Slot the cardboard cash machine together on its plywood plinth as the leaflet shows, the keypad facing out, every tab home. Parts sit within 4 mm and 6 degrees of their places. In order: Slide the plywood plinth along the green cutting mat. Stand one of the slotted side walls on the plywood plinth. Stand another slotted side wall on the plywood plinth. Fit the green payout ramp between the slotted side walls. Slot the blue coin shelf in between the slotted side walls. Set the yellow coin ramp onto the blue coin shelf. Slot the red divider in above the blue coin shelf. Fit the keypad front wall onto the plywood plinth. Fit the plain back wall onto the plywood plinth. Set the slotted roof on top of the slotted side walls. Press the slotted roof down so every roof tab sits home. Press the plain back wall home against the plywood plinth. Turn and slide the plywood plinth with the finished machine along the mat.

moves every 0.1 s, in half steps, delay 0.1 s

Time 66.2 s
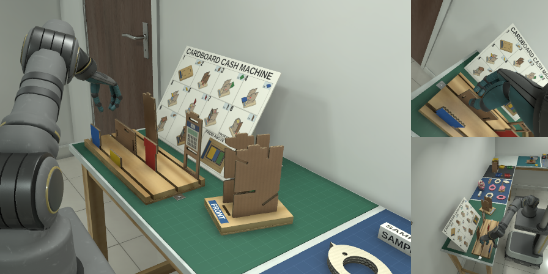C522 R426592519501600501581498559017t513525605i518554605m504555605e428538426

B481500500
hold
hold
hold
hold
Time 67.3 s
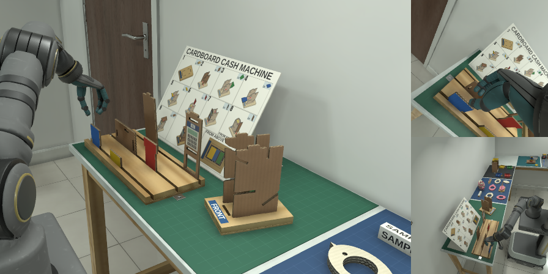C522 R423594517501600501581499559017t513525605i518554605m504555605e424538424

R504536500
R502530500
R502530500
R502534498
R502542498
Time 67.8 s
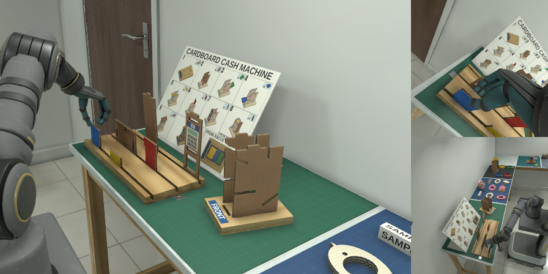C522 R423602517501600501581499558017t513525605i518554605m504555605e424540425

R502548498
R500544498
R500538498
R500524498
R502514498t500504500i500497500m500498500
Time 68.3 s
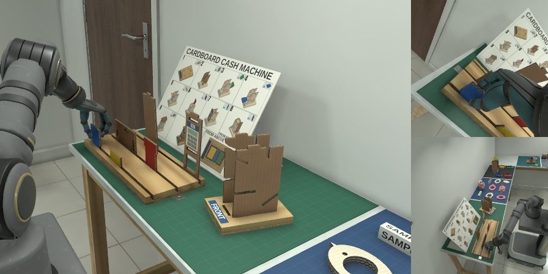C522 R423611517501600501581499558017t513525605i518554605m504555605e424543426

R502506500t500506500i500495500m500495500
Rt500506500i500495500
Rt500506500i500494500m500495500
Rt500506500i500494500m500495500
Rt500506500i500494500m500495500
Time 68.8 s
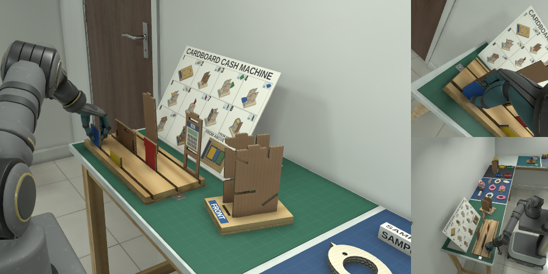C522 R423613517501600501581499558005t513531605i518548606m504549605e424543427

Rt500501499i500499499m500495500
Rt500505498i500496498m500500499
hold
Ri500497499
R502496498
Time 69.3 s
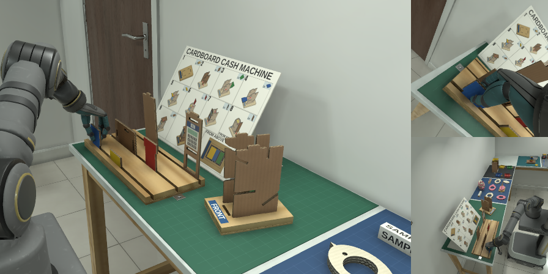C522 R423613517501600501581499558003t513532605i518546605m504548605e424543427

R502482498498500500500
R505466494496498500500
R512454483488488497500
R524450468481478492500
R538452448469466487500
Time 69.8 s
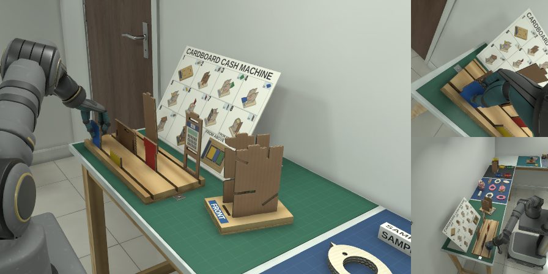C522 R424607516502600497579500561003t513532605i518547606m504548605e425540425

R549454435462458482500
R557460424456454479500
R559464418454452479500
R560470416454450481500
R562474416454450481500
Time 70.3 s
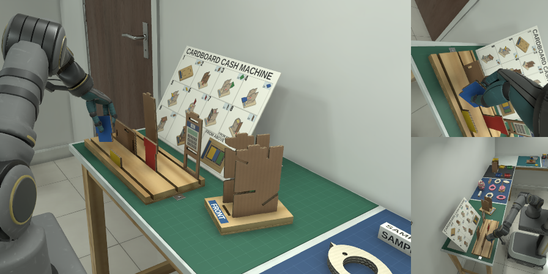C522 R435599501520594473558511581003t512532605i518547606m504548605e432528416

R561482418454450481500
R563488418454450479500
R563494420454450479500
R565498423454450479500e523472460
R565502425454450481500t502505499m500498500
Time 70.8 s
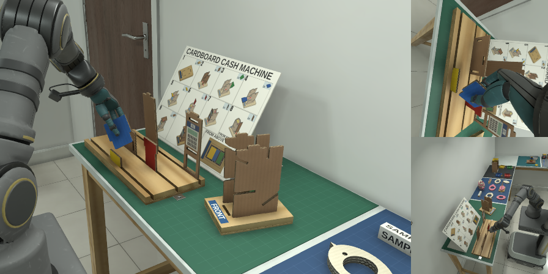C522 R449595483547577456529533590003t512532605i518547606m504549605e436520407

R567508425454450481500
R566512427454450481500
R564514427456450479500
R564514427456448479500
R564516427456448479500
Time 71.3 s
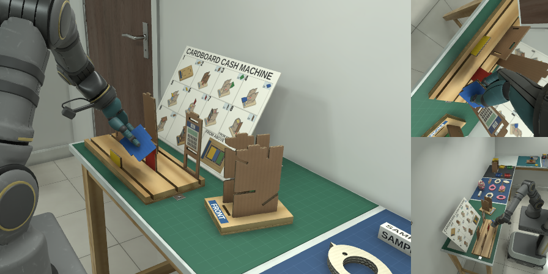C522 R463597468573553457504559580002t513532605i518547606m504548606e439515399

R566516429456448481500
R566518431456450481500
R564518431456450481500
R564518431456450479500
R564518431456448479500
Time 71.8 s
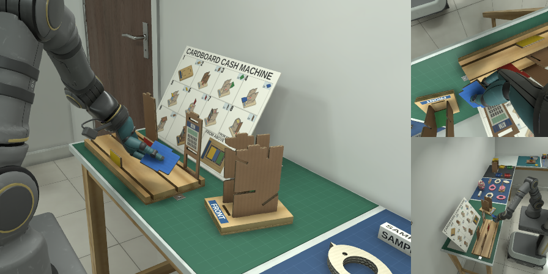C522 R477600454592530476488582556002t513532605i518547606m504548606e438512392

R566518431456448479500
R566518433458450479500
R564518435458450479500
R559516440462454482500
R550514447466458484500
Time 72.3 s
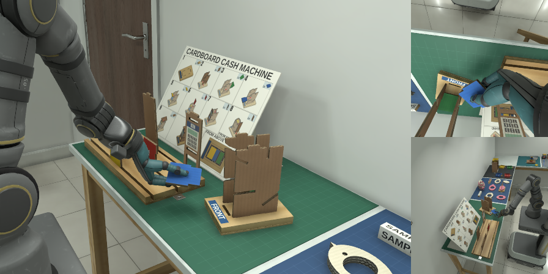C522 R491603441599511506488597522002t513532605i518547606m504548606e438510386

R534510464477472489500
hold
hold
hold
hold
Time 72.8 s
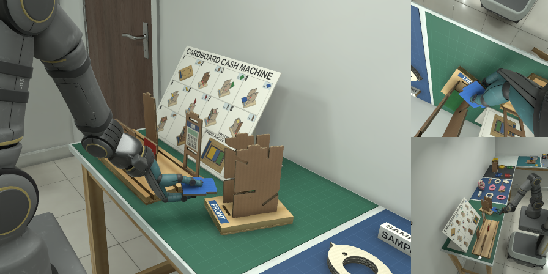C522 R497604435598507521491599508002t513532605i518547606m504548606e439510385

R513502491492492495500
R526504483487484492500
R534504480485482492500
R534502486489486495500t500505498
R523502494
hold
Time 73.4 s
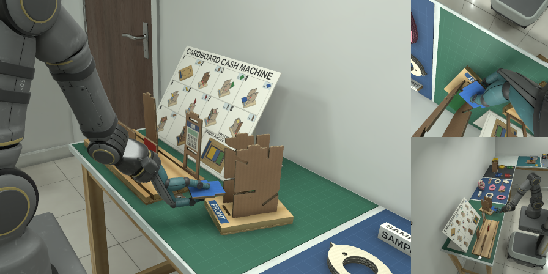C522 R502605433595505529495600499002t513532605i518547606m504548606e440510385

hold
hold
R504496502504496502500
R506496505506494505500
R508496503506494505500
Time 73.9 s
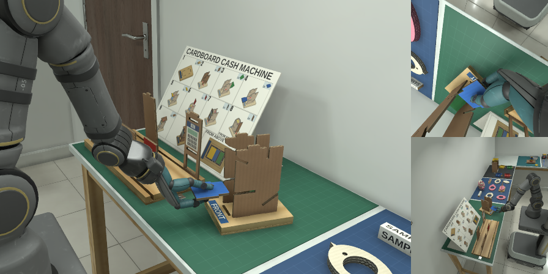C522 R502605433595505531495600500002t513532605i518547606m504548606e440510384

R506498503
R506500501
R506500501
R510500501
R514500504
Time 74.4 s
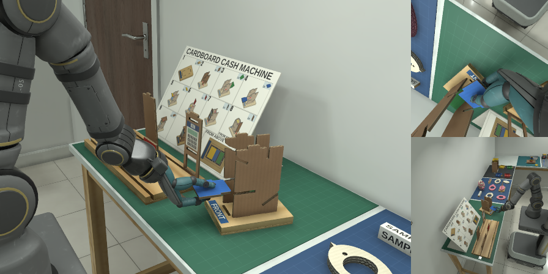C522 R503605434594506533493600501002t513532605i518547606m504548606e441510384

R525498507
R535498510
R533500510
R525500507
R516500504
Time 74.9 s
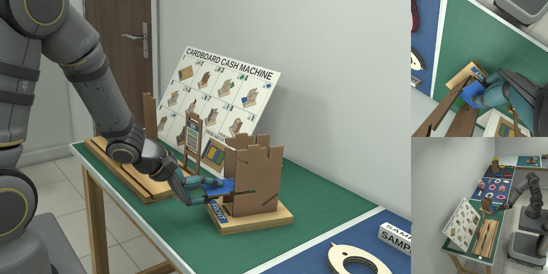C522 R509605436594506533493600501002t513532605i518547606m504548606e443511385

R512498503
R510500503
R512500503
hold
hold
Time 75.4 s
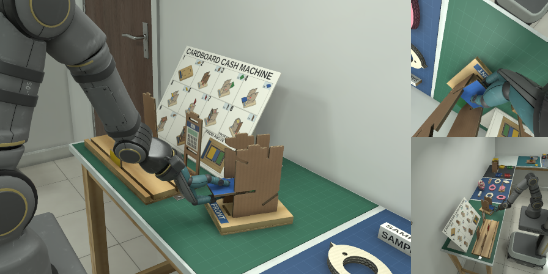C522 R511605437594506533493600501002t513533605i518547606m504548606e444511386

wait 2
Rt501509497i499494498m500497498
Rt502515495i499490497m500495497
R506500501500500504500t503521491i499487494m500493496
R510502501499500506500t503520492
R518504504i498487494
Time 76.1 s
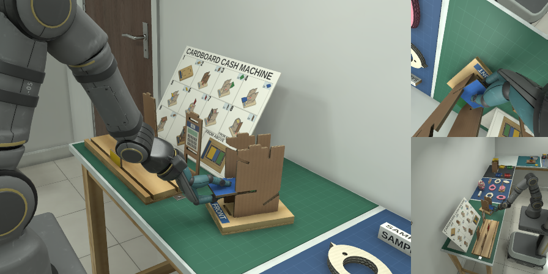C522 R512605437594507533492600501000t513534605i519546605m504547605e444511386

R524508505
R527506507
R531506508
R531504508
R533504508i502489496m500495498
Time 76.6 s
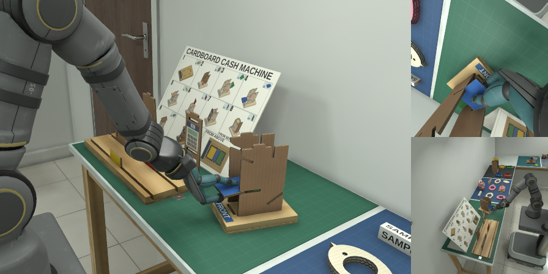C522 R516605438594508533491600501000t512532605i515545605m504546604e447512387

R531504508
R531504508
R527504507
R524504505
R518504502
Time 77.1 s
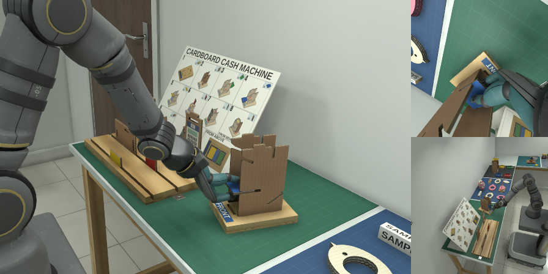C522 R521605440594508533491600501000t513532605i519544605m503546604e449514389

hold
hold
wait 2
R508504501500500502500
R512504503
R517504506
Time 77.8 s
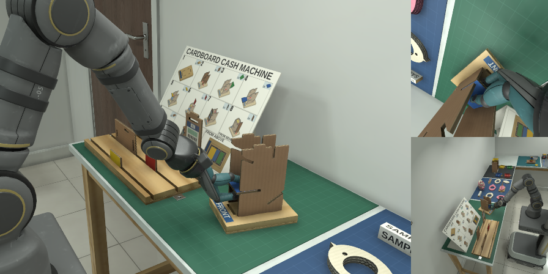C522 R522605440594508533491600501000t513532605i519545605m503546604e450514389

R519504506t502522491m501496498
hold
R512504501
hold
hold
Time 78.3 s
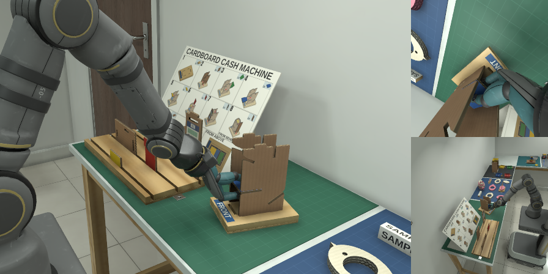C522 R524605441594508533491600501000t513532605i519545605m504546604e451515389

R504502500
R502500500500500500500t501517494i498492497m500497499
Rt500506499i499497499m500499500
R502500500t500499500i500500499m500500499
Rt500498500i501501500m500501500
Rt500498500i501502500m500502500
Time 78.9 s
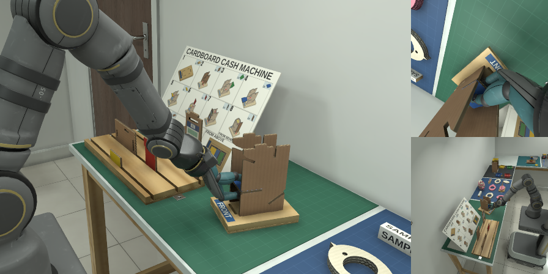C522 R525605441594508533491600501003t513531606i519546605m504547605e451514389

Rt500498500i500502500m500502500
Rt500494499i500506500m500506500
Rt500494499i499507500m500506500
Rm499504500
Ri499503500
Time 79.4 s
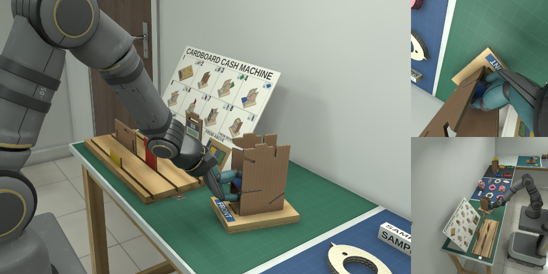C522 R525605441594508533491600501016t513525605i519553605m504554605e451514389

R498500498t500499500i499501500
R483500494
R463500488
R440498481504504502500t500501500
R424498479509510505500
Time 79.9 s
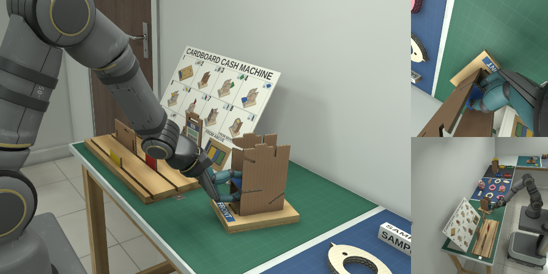C522 R520605440594508533491600501018t513524605i518554605m503554605e448513388

R417498485521522510500
R422496493532536516500
R427494506540546521500
R430492516544550523500
R431490525546550525500
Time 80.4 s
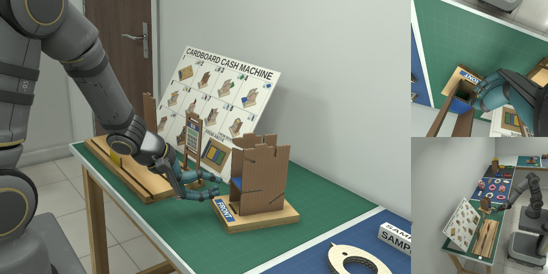C522 R503604438598514511483595526017t513525605i518554605m503554605e441510385

R432488531546550525500
R434486535546552525500
R437486539544552525500
R439486542544552525500
R441486546544550525500
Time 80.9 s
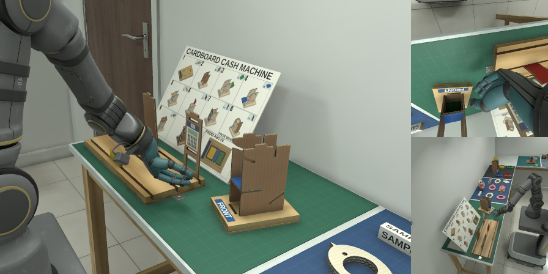C522 R489602444593533482484577562017t513525605i518554605m503554605e437510385

R441486546546550525500
R441488546546550525500
R443488546544552525500
R442490548544552525500
R444492548544552525500
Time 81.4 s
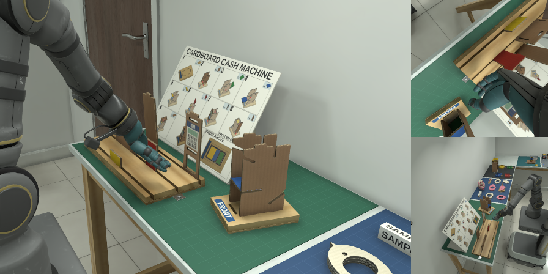C522 R475600454574557465501551586017t513525605i518554605m503554605e436510387

R444494550544550525500
R446494550544550525500
R446494552544550525500
R448496553543552527500
R450498555543552527500
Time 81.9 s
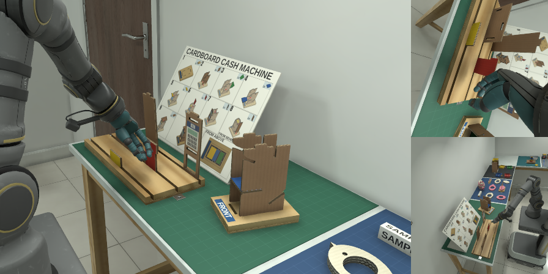C522 R462600464548580464528525593017t513525605i518554605m503554605e436511391

R451500557543552527500
R453502559544552525500
R455504561544552525500
R457506562544552525500
R459508560540550523500
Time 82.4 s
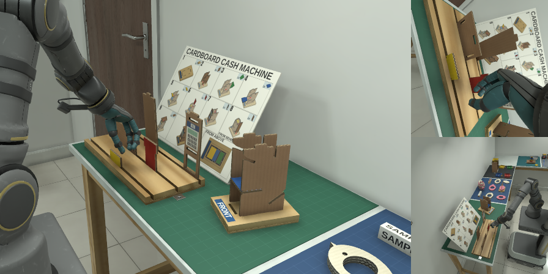C522 R451601478520596479559506580017t513525605i518554605m503554605e436514397

R462508556536546522500
R466510549532540518500
R474512539527532515500
R481516526521524510500
R488520517513516508500
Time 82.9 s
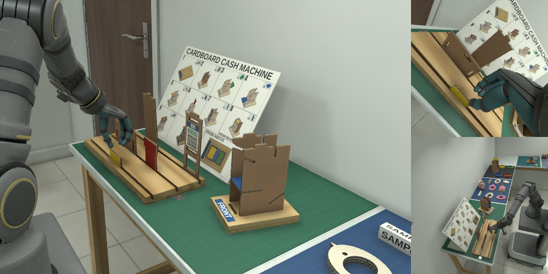C522 R443604488503600497579499561017t513525605i518554605m503554605e435518404

R495516508508508505500
hold
hold
hold
hold
R504506500
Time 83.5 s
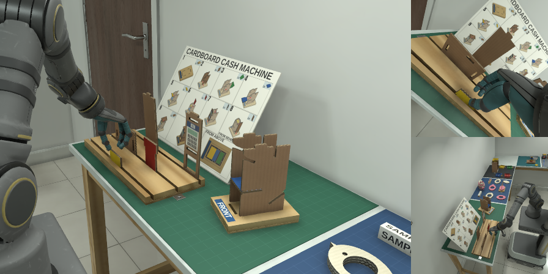C522 R442606490501600500581499558017t513525605i518554605m503554605e434519405

R504516500
R504526500500500502500
R502530498
R502534498
R502534498
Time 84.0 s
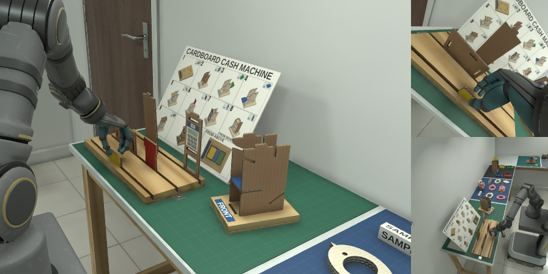C522 R443611490500600500581500558017t513525605i518554605m503554605e435521408

R502528500
R502520498t500503500i500497500m500498501
Rt500505500i500494500m500496501
R502502498
Rt499505500i500494500m500494500
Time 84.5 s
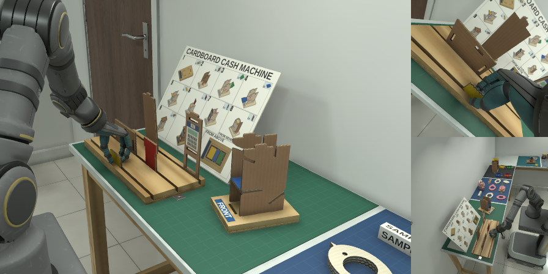C522 R443615490500600500581500558009t513528605i518550606m503551606e435522410

Rt499505500i500494500m500494500
Rt500505500i500494500m500494500
Rt500501499
Rt501503499i499497499m500499499
R502498498i499498498
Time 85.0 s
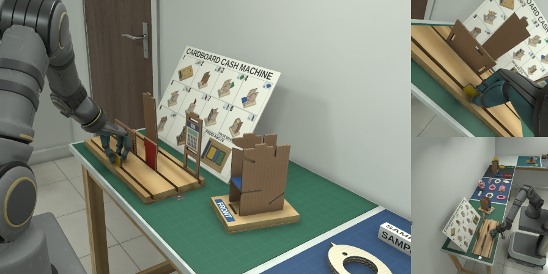C522 R443615490500600500581499558003t513530605i518545606m503546606e435522410

R502484498
R504468496498498498500t500504499
R509454489492488495500
R516450480483476492500
R528448469473462487500
